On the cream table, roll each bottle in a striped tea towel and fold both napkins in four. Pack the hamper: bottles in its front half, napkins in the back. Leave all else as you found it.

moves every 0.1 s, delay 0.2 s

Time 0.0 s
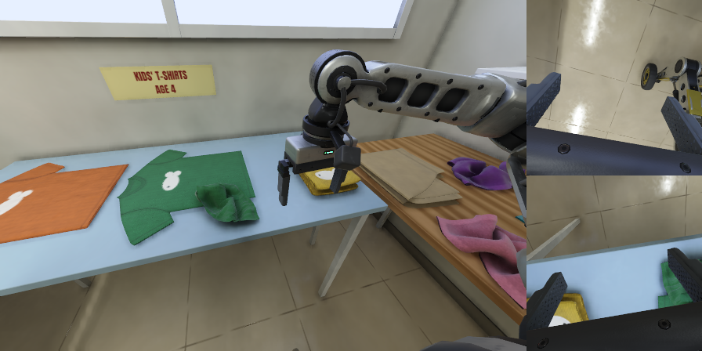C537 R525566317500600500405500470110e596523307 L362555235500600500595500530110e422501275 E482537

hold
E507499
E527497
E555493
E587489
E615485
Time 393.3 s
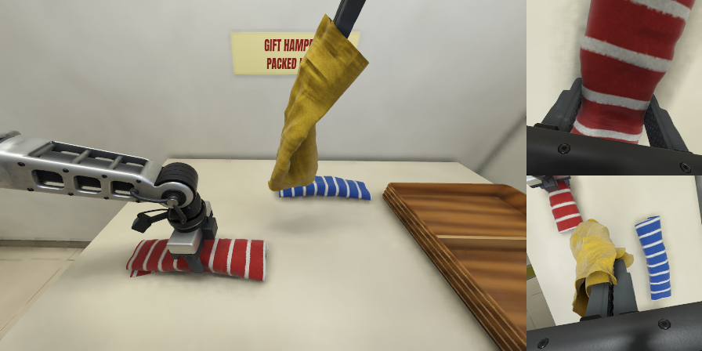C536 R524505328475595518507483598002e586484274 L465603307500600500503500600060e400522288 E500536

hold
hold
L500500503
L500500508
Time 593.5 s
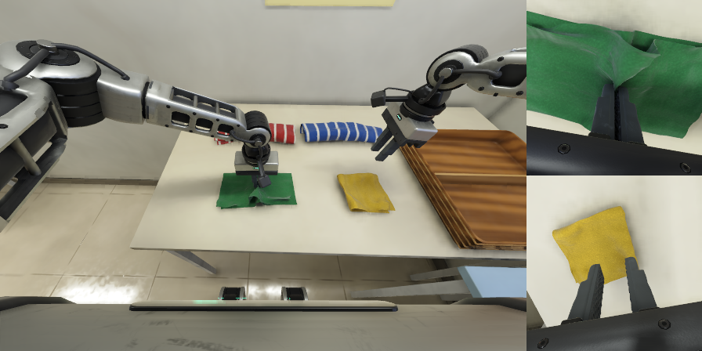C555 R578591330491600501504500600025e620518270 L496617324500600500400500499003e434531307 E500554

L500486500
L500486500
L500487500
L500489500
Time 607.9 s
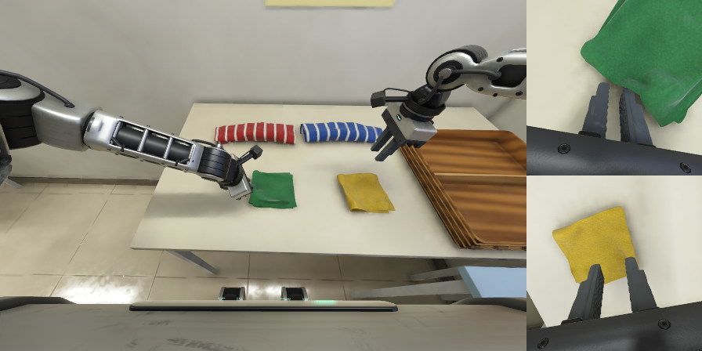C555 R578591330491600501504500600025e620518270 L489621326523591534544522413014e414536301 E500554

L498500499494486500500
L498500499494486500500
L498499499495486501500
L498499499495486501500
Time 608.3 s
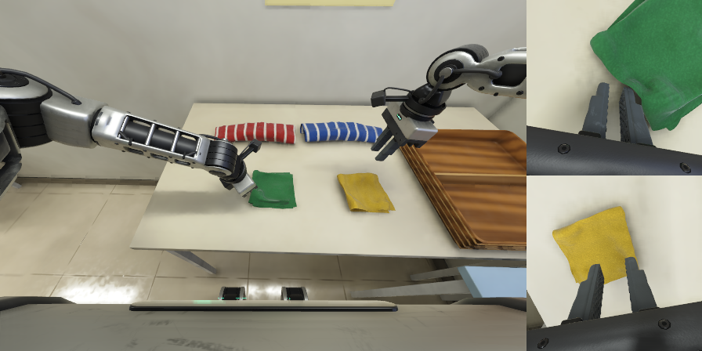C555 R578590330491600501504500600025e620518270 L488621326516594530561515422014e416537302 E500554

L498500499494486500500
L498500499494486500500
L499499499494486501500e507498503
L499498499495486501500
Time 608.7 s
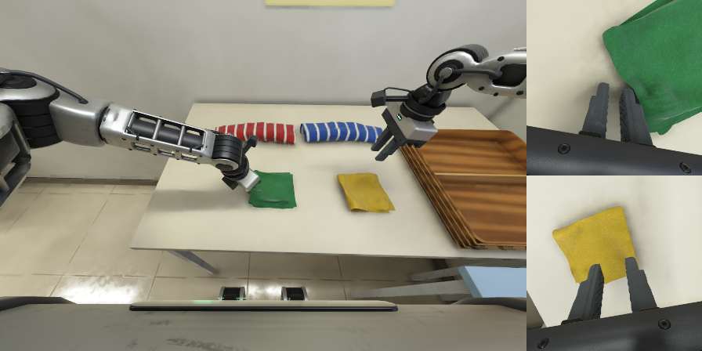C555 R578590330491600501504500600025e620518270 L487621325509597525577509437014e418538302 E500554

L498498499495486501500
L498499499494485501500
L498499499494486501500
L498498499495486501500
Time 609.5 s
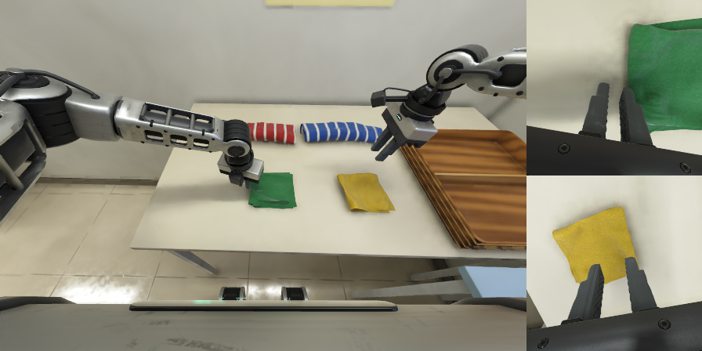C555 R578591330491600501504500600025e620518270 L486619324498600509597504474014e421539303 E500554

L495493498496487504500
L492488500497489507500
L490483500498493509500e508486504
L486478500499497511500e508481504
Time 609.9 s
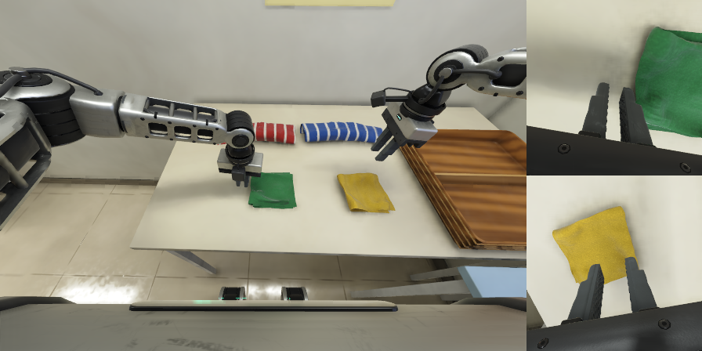C555 R578591330491600501504500600025e620518270 L484616324491600502599510493014e423538304 E500554

L484475500500499513500
L484475501501500514500
L484475501500500514500e508481502
L483475500500500513500e508476501
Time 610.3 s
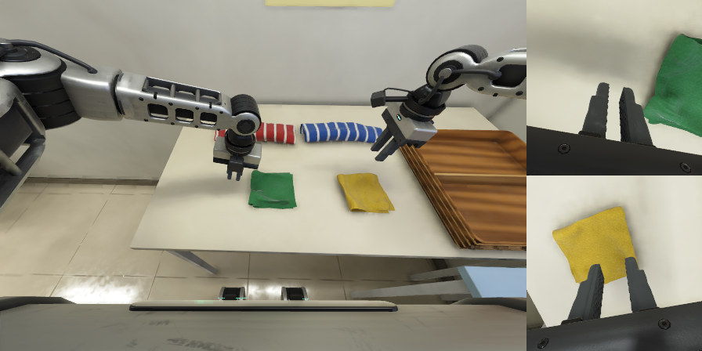C555 R578591330491600501504500600025e620518270 L477606324472596501596528497014e426530306 E500554

L484476501501500512500
L486479501500500511500
L489483500500500509500
L492489500500500506500
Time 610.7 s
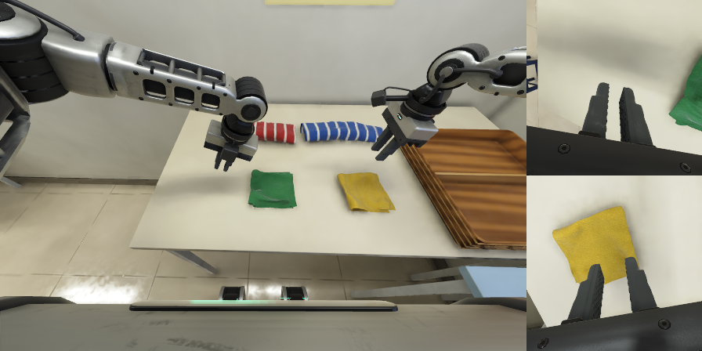C555 R578590330491600501504500600025e620518270 L470594324455589502589545497014e429521306 E500554

L496493500500500503500
L498497500
hold
hold
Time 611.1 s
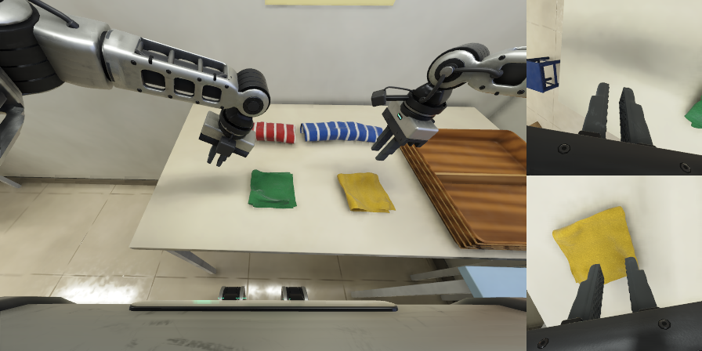C555 R578590330491600501504500600025e620518270 L468591324450587502587550497014e430519306 E500554

hold
R500498500500501499504 L496499499
R499496500500501499512 L492496496500500498500
R499493501500502499500 L486493493500500495500
R499490501499503499511 L481491491500500493500
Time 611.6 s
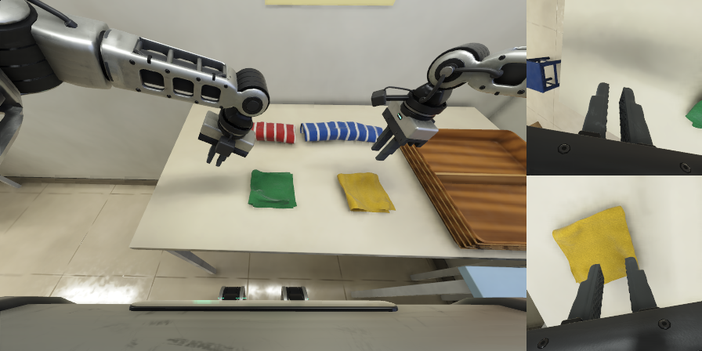C555 R578590330492600501505500600037e620518270 L467591323451587502587550497014e427518305 E500554

R499488502499504499500 L475488490499500492500
R499486502500505498511 L472487488499500491500
R499485502500506498500 L471486486500500491500
R498485502500505499512 L470486486500500491500e455494469
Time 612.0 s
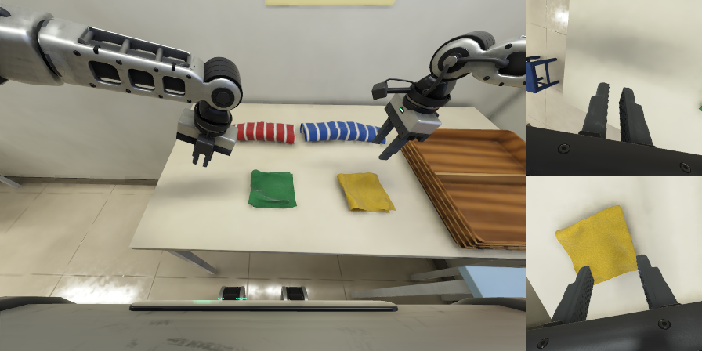C555 R578585331493600500510500600058e619516271 L458586319461592501592539496014e410515298 E500554

R499486501500505499500 L471485487499500490500e457495465
R499486501500505498511 L471486487499500490500
R499486502499505498500 L471486486499500491500
R499486502499505498512 L470485486499500491500
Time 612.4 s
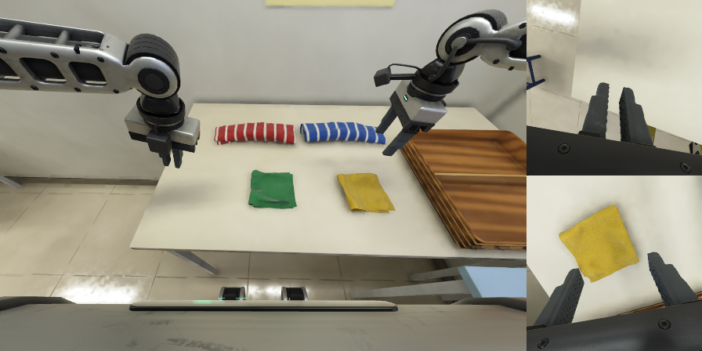C555 R577579331496600501518500598081e618513271 L445580313475597501597525496014e391515283 E500554

R499486502500505498500 L470485487499500491500
R499485502500505499508 L471486487500500491500
R499487501500505499500 L475487488500500492500
R499490501500504499503 L479489490499500493500
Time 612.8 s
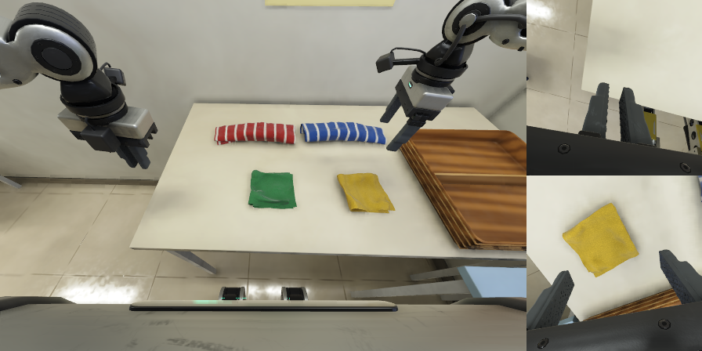C555 R577573332498600500526500597102e617511272 L431574307489599500599511496014e377519263 E500554

R499493501500503499500 L484492493499499495500
R499495501 L490495496500499497500
L495498498
hold
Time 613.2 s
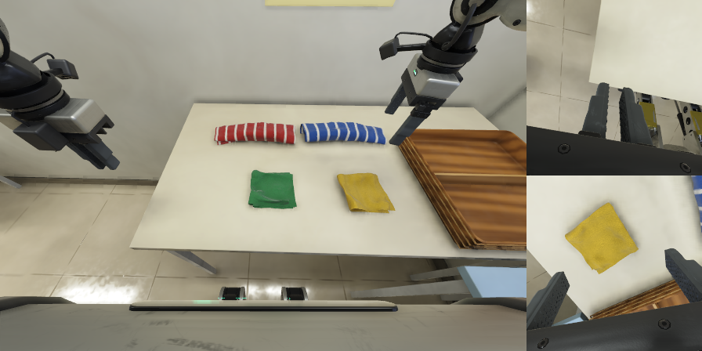C555 R576569332500600501531500595105e616509272 L423569304499600500600501496014e373522252 E500554

hold
hold
B498500502
B491500508
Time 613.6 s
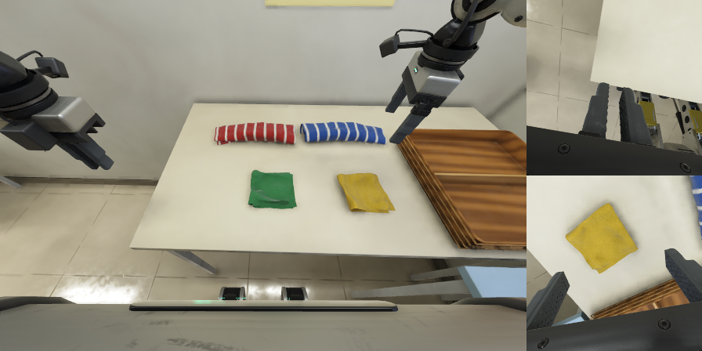C555 R576568333500600501531500595105e616509272 L422569303500600500600500496014e373523251 E500554

B480500516
B469499525
B460499533
B453498540
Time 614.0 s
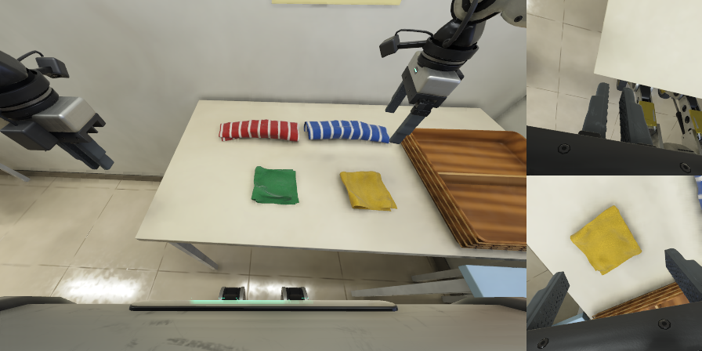C555 R576568332500600500531500595105e616509272 L422569303500600500600500496014e373522251 E500554

R499499500 B446498546
L500499499 B440497550
L499499498 B436497553
R501500499500500500500 B434497555
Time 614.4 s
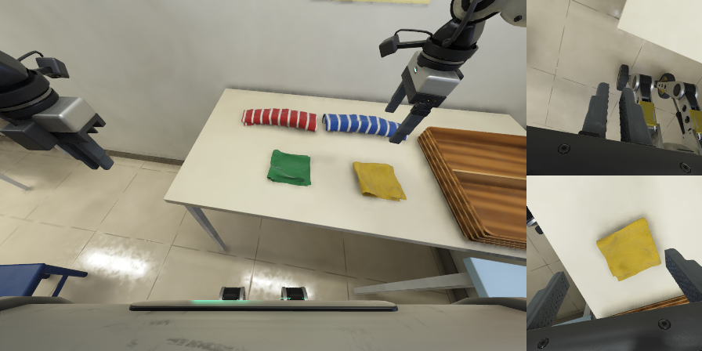C555 R576568333500600500531500595105e616509272 L422569303500600500600500497014e373523251 E500554

B434497556
R500500500 B435496555
B438496552
B443497549
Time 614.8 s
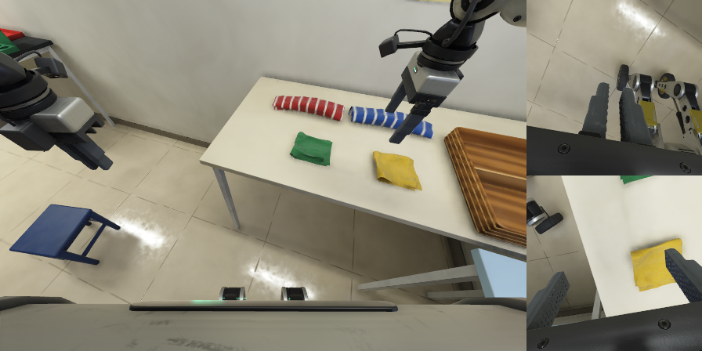C555 R576568333500600500531500595105e616509273 L422569303500600500600500496014e373523251 E500554

L501500501 B448498544
B455499538
B463499531
R501501501 B473499523
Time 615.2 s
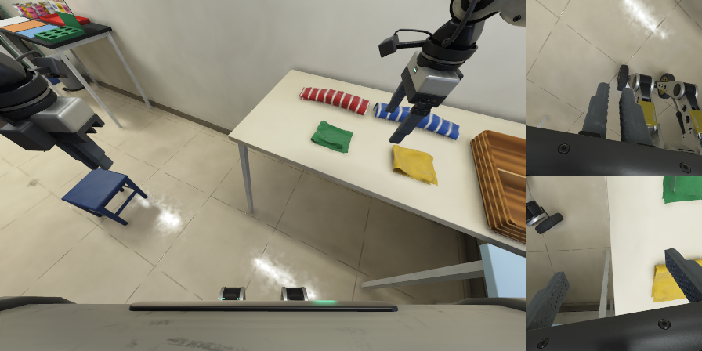C555 R576568333500600500531500595105e616509273 L422569303500600500600500496014e373523251 E500554

B483500514
R502501501 L501501502 B493500506
B499500497
B502500489
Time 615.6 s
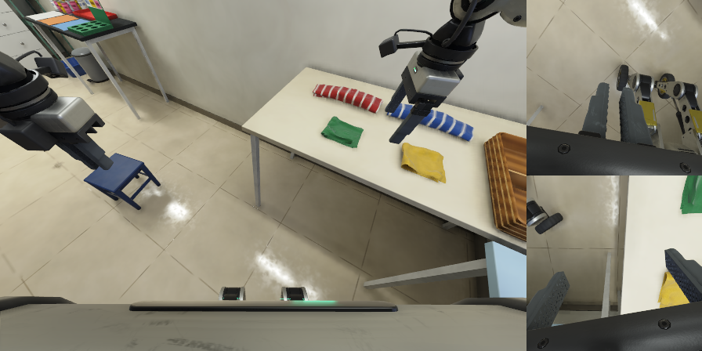C555 R576568333500600500531500595105e616509273 L422569303500600500600500496014e373523252 E500554

B502500480
B501500472
R500500499 L501500500 B501500463
L501500500500501500500 B501500456
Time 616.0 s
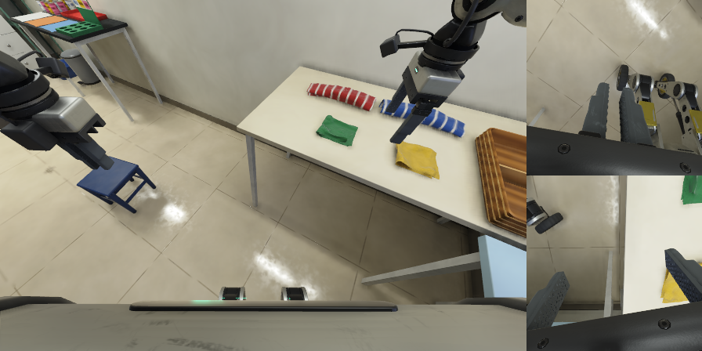C555 R576568332500600500531500595105e616509272 L422569303500600500600500496014e373523251 E500554

R501500500 B502500449
B502500443
L500499501 B503500437
R500500500500501500500 B503500432
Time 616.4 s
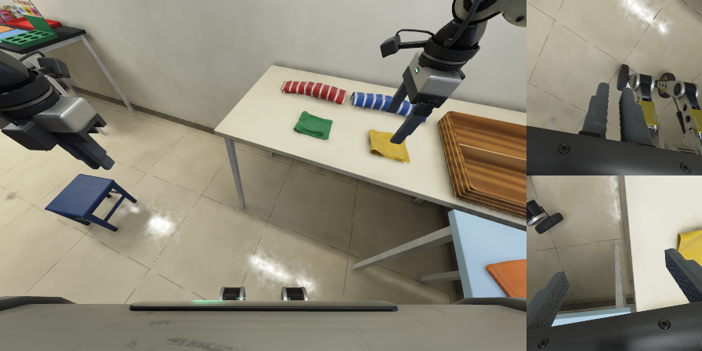C555 R577568332500600500531500595105e617509272 L423569303500600500600500496014e373522252 E500554

L501500500 B503500427
R501500499 B504499424
R501500499 L500500500 B504499422
B504500420
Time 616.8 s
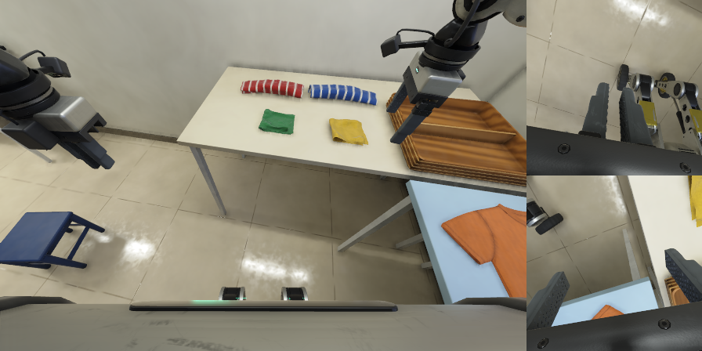C555 R577568332500600500532500595105e617510272 L423569303500600500600500496014e373522252 E500554

L500500500 B504500419
B504500419
B503500421
B503500423
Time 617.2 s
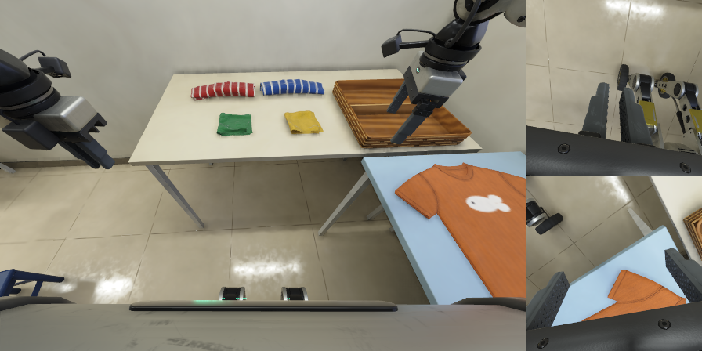C555 R577568332500600500532500595105e617510272 L423569304500600500600500496014e373522252 E500554

B503499425
B504499429
B503500434
B503500440
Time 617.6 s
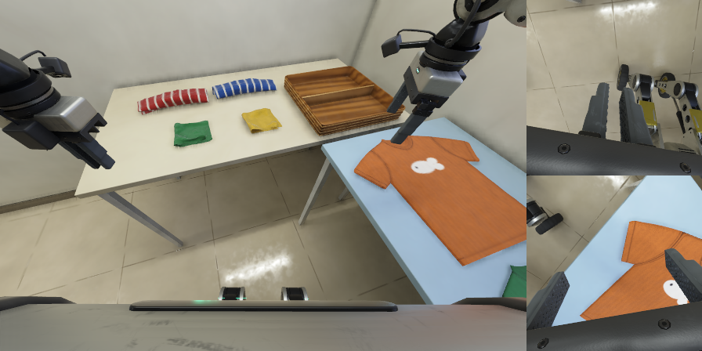C555 R577568332500600500532500595105e617510272 L423569304500600500600500496014e373522252 E500554

L499500499 B503500446
R499500500 B502500452
B501500459
R499500500 B501500467
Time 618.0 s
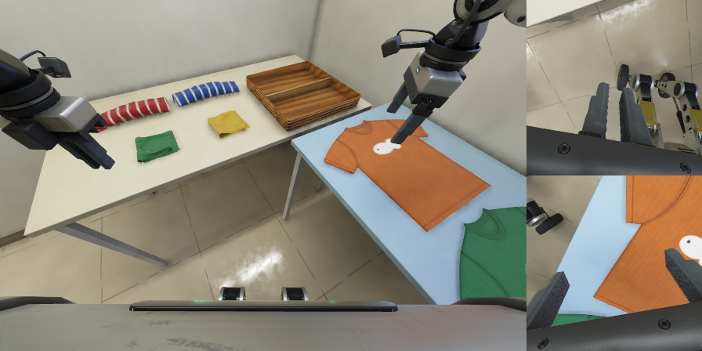C555 R577568332500600500532500595105e617510272 L423569303500600500600500496014e373522252 E500554

B502500476
L499500500 B501500484
R499500501 B500500492
B503500502
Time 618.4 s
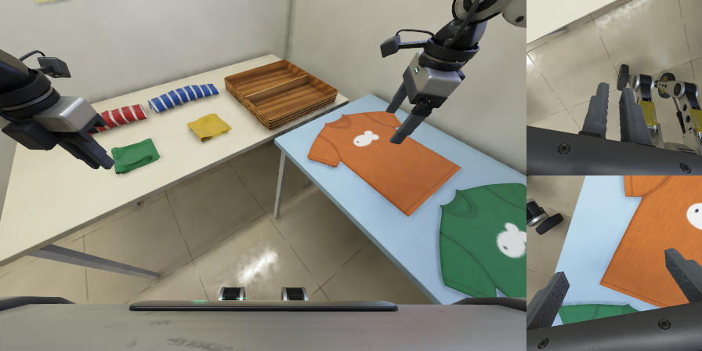C555 R576568332500600500532500595105e616510272 L422569303500600500600500496014e373522251 E500554

B509500512
B517500522
R499501502499499500500 L499501501 B525501532
L499501500 B533501542
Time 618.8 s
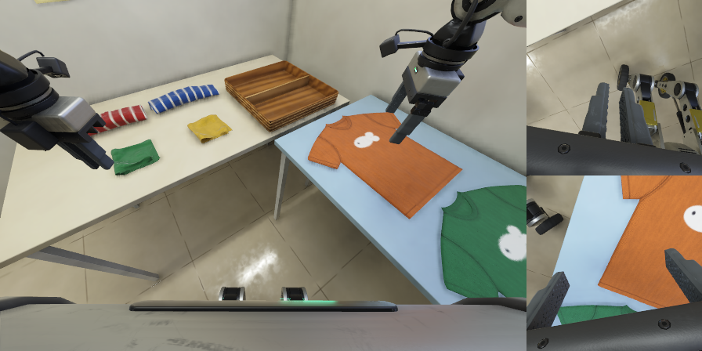C555 R576568333500600500532500595105e616510273 L422569303500600500600500496014e373523252 E500554

L499501500499499500500 B540502551
B546502559
B551503565
L499500500 B554504570
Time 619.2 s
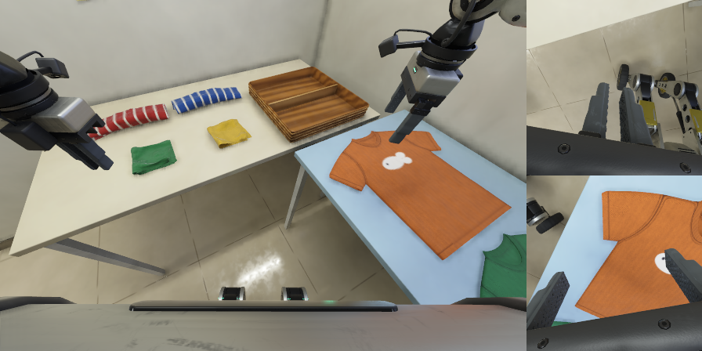C555 R576568333500600500531500595105e616509273 L422569303500600500600500497014e373523252 E500554

R499500501 B557504574
B559504577
B560504578
B560505578
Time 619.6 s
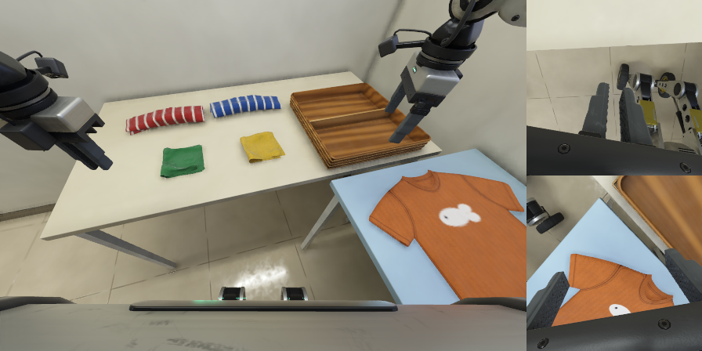C555 R576568333500600500531500595105e616509273 L422569303500600500600500497014e373523251 E500554

B559505576
B557504573
B553503568
B548503562
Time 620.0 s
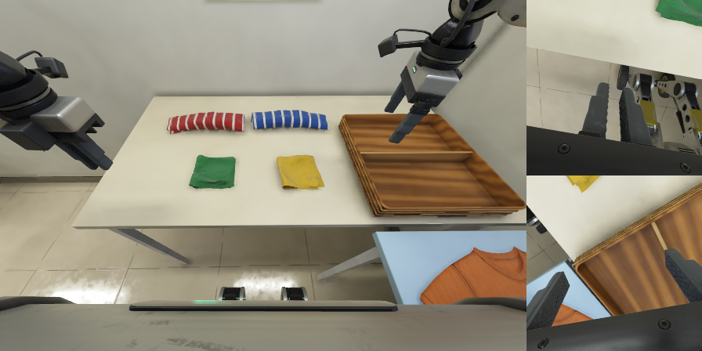C555 R576568333500600499531501595105e616509273 L422569303500600500600500497014e373523251 E500554

B542502555
B536502548
R501499498501500500500 B530501539
L501500500 B523500529
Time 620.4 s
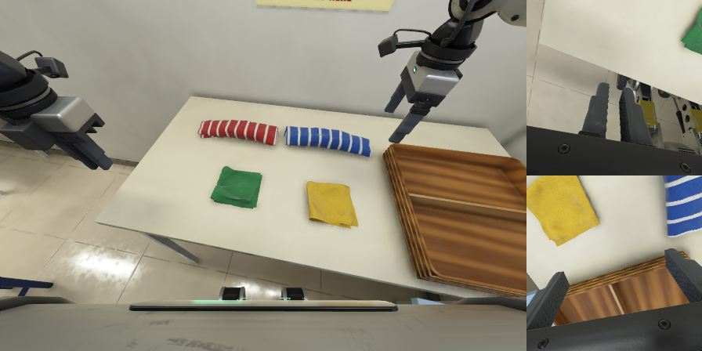C555 R576568333500600499531501595105e616509273 L422569303500600499600500496014e373523251 E500554

B515500519
R501500499 B506500509
hold
hold
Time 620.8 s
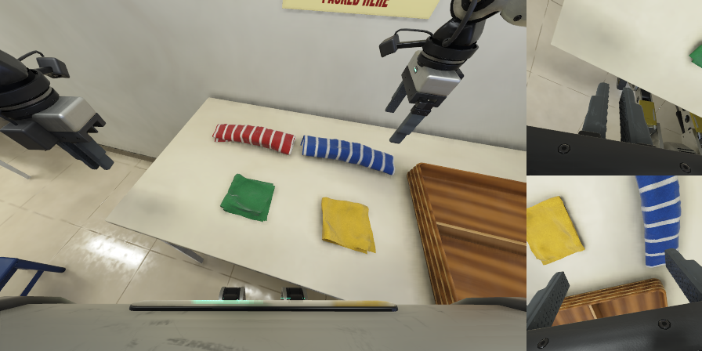C555 R576568332500600500531500595105e616509272 L422569303500600499600500496014e373522251 E500554

hold
hold
R500500500
hold
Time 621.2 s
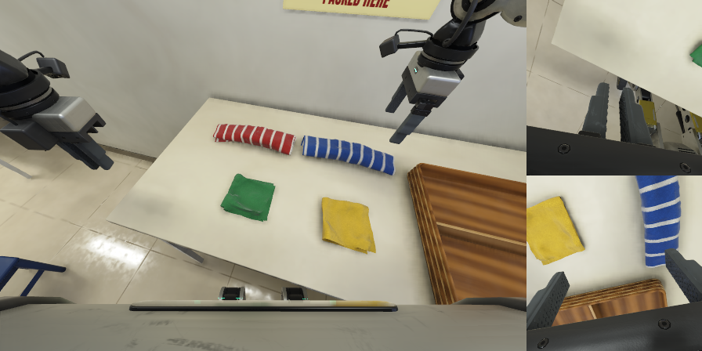C555 R576568333500600500531500595105e616509273 L422569303500600500600500497014e373523252 E500554

hold
E499500
E486497
E459492
E425485
E396479
E381476
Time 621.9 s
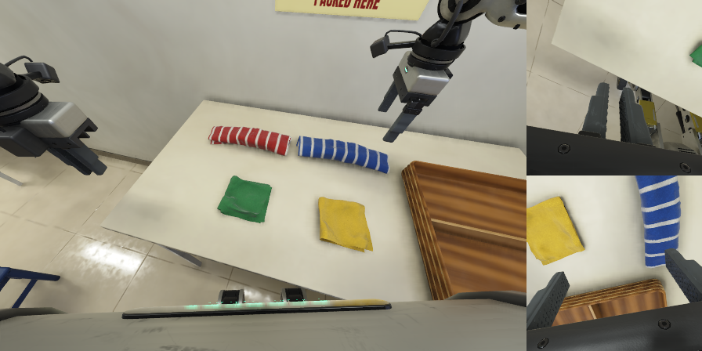C554 R566569339500600500522500598105e612510283 L416569295500600499600500506014e372523239 E495553

E383477
E403481
E437487
hold
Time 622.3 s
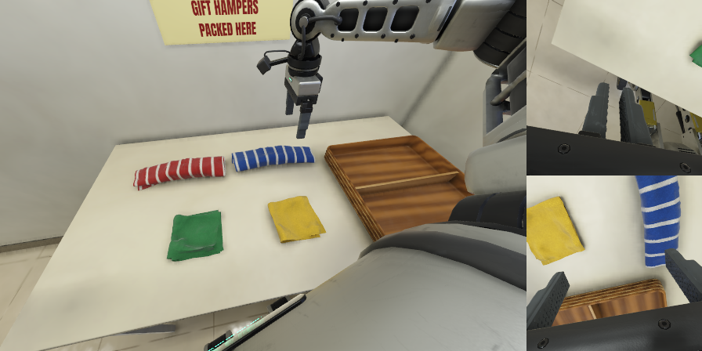C548 R507570356500600500473500596105e573512329 L395571246500600499585500553014e383525176 E466548

hold
hold
hold
hold
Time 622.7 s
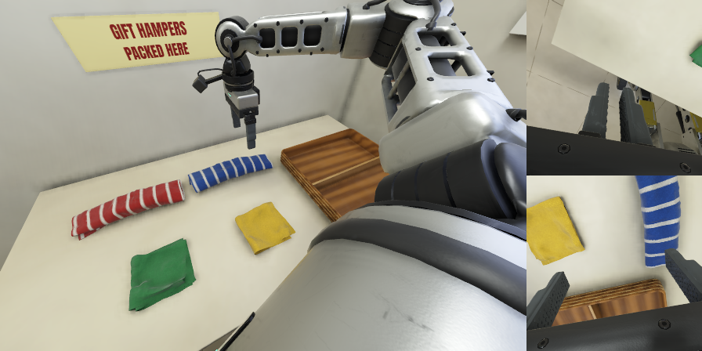C546 R487571355500600500458500591105e557513338 L394572229500600499575500566014e393526157 E457546

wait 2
R500503500e500503500 L500503500e500503500
R500510500e500510500 L500510500e500510500
R500517500e500517500 L500517500e500517500
R500523500e500521500 L500523500e500521500
R500527500e500523501 L500527500e500523499
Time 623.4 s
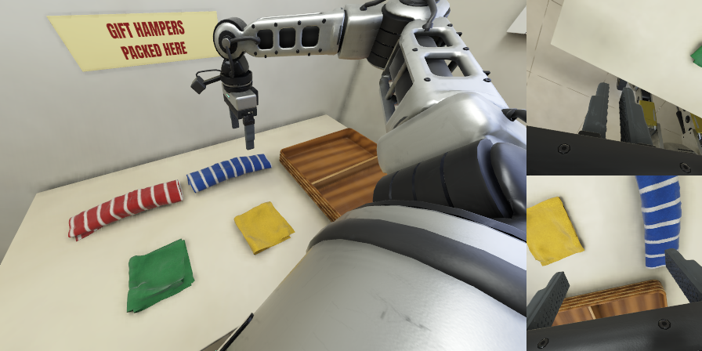C546 R486572355500600500458500591105e556514339 L394572228500600499575500566014e393527157 E457546

R500523500e500521501 L500523500e500520500
R500517500e500517500 L500517500e500517500
R500516500e500517499 L500516500e500517500
R500518500e500519500 L500518500e500519500
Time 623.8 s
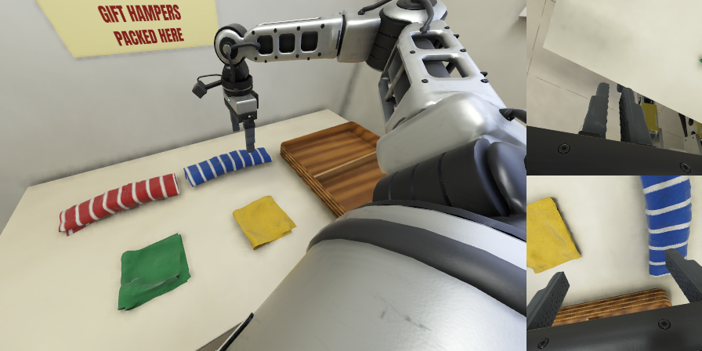C546 R486574355500600500458500591105e557514339 L394574228500600499575500566014e393527157 E457546

R500518500e500519500 L500518500e500518500
R500518500e500518500 L500518500e500518500
R500518500e500518500 L500518500e500519500
R500515500e500517500 L500515500e500518501
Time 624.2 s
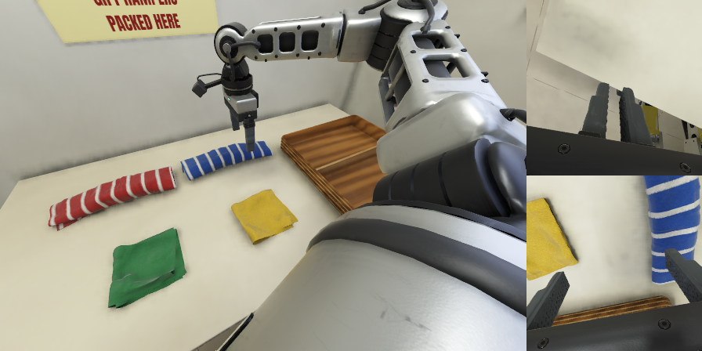C546 R486573355500600500458500591105e557514339 L394574228500600499575500566014e393527157 E457546

R500508500e500512499 L500508500e500513501
hold
hold
R500500500
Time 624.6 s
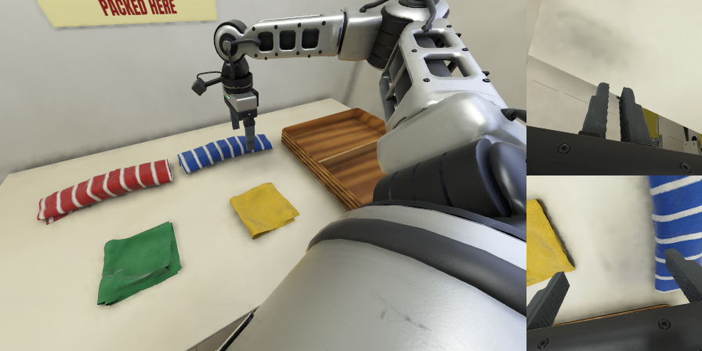C546 R486571355500600500458500591105e557512338 L394572228500600499575500566014e393525157 E457546

hold
hold
R498501502
R494502504
R489503507
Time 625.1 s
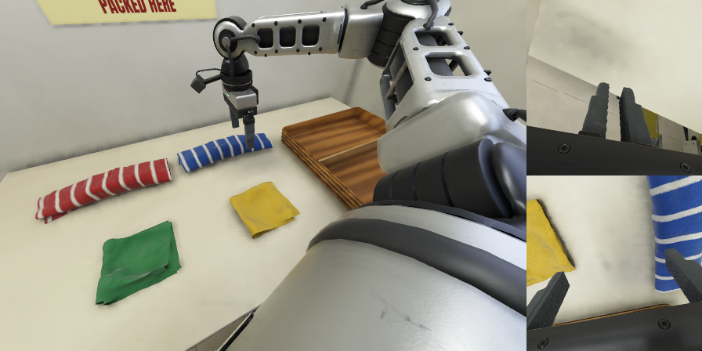C546 R486571355500600500458500591105e556512339 L394572228500600499575500566014e393525157 E457546

R485503510
R481504514
R477505517500499500500
R476506518
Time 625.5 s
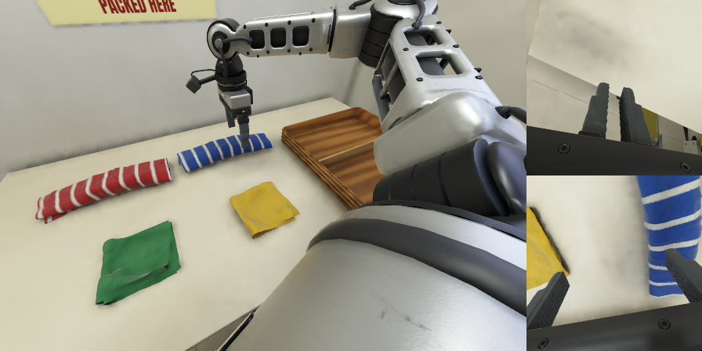C546 R481572359500600500458500591105e549512340 L394572228500600499575500566014e393526157 E457546

R476506517
R478506516
R480505514
R485503510
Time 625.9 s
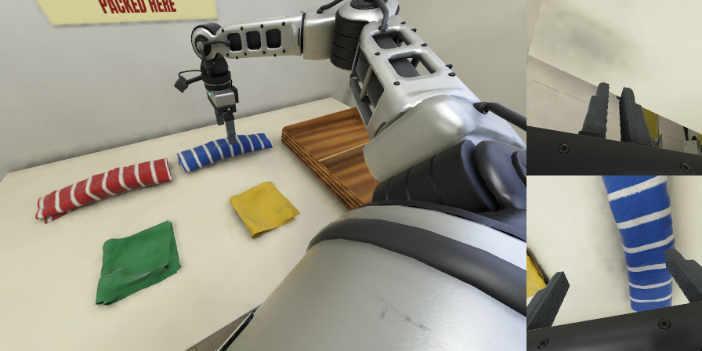C546 R470575366500600499457501590105e536514341 L394572228500600499575500566014e393525157 E457546

R490502507501499500500
R495501504
R499501501500500500500
R500500500
